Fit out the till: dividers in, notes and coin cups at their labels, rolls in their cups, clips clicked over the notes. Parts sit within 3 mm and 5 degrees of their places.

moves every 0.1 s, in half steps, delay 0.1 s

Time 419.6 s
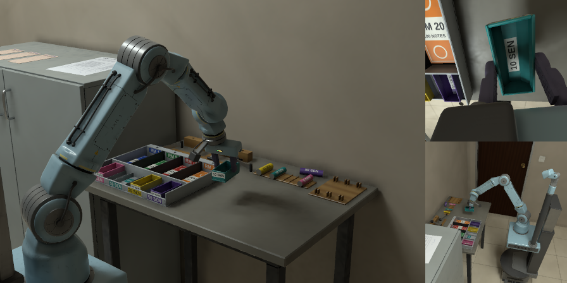C519 R494662649512597522588500452045e451565581

R400500541500508500500
R397500541500506500500
R397500541500506500500
R400500541500506500500
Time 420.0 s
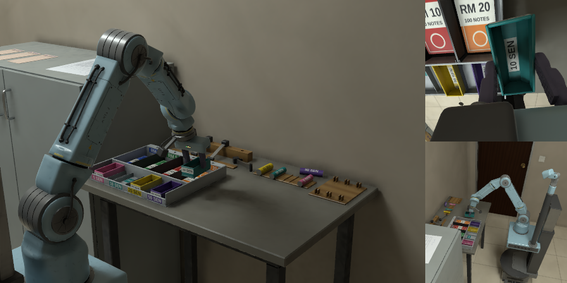C519 R471662658513597521585500447045e438562588

R399500540501506502500
R399500540501506502500
R400500541500506500500
R398502542500506500500
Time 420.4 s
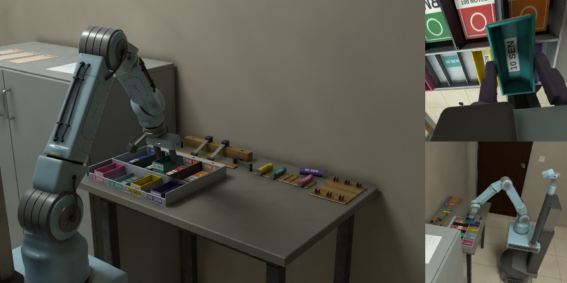C519 R449662666514597521582500443045e426561595

R400506539500506500500
R412508535500506500500
R427510529500506500500
R445512521
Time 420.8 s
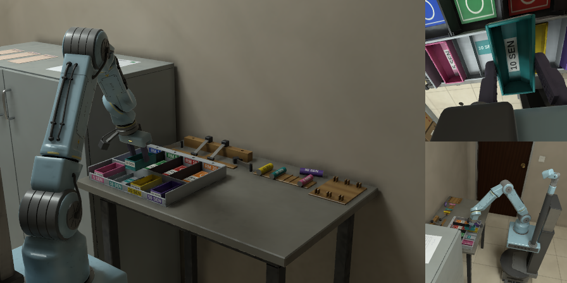C519 R427664675515597520579500438045e415564601

R462516514500502500500
R476514511
R489512506
R496506502
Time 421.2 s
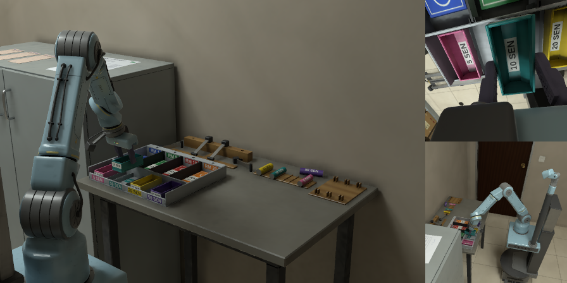C519 R421667678516597519578500438045e412565604

hold
hold
hold
R502506499502502499500
R499512498
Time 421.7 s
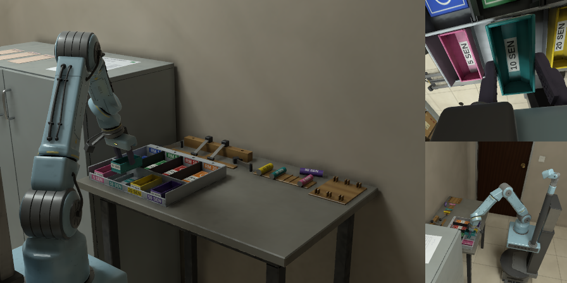C519 R421667678516597520578500438045e411566605

R499518498
R500522500e507510512
R501526502
R503528501
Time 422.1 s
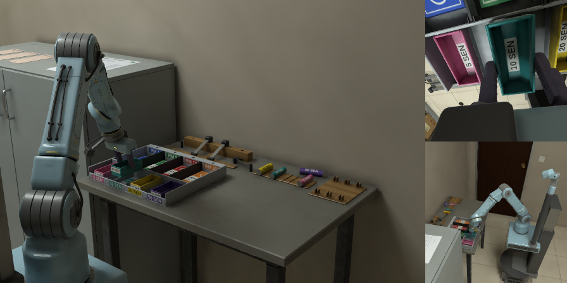C519 R421672678516597520578500437045e412568607

R500532500
R500532500
R500526500
R500516500
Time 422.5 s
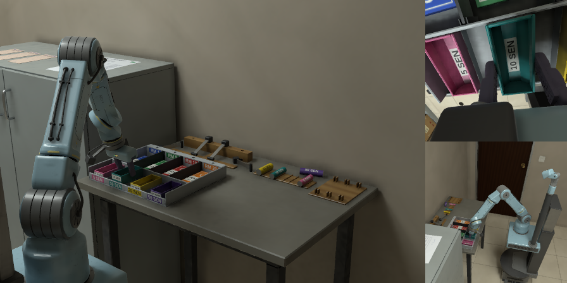C519 R422678678516597520578500437045e412570610

R500508500
hold
hold
R500502500500500500510
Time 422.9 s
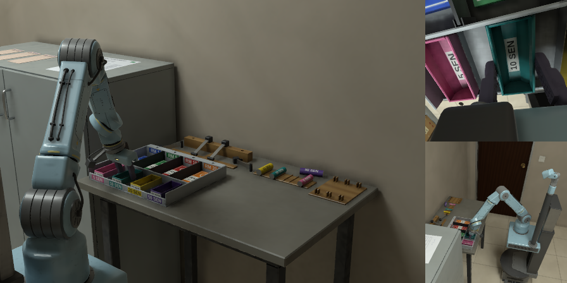C519 R422679678516597520578500437045e411571611

R500502500500500500508
hold
hold
R498492501
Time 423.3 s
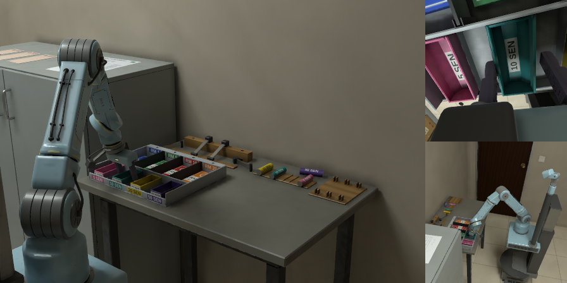C519 R422680678516597520578500437053e411571611

R498478501
R501466502
R506460503
R525464504502500499500
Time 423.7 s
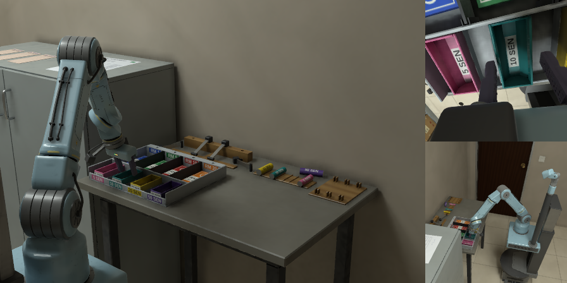C519 R422672678516597520578500437053e412568608

R553472505503500496500
R576480509503500496500
R593484511505500497500
R602490510505500497500
